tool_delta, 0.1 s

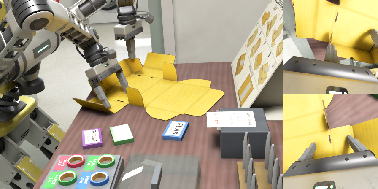R -130 540 1151, 36 90 -23, -54 0 -84, 102. L -81 477 1363, 2 100 0, -53 1 -85, 0. Base. Camera 1377, -4 42 90, 100 9 0

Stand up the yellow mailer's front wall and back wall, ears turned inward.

R489503516500510497500 L500500514499498500500 B500500500
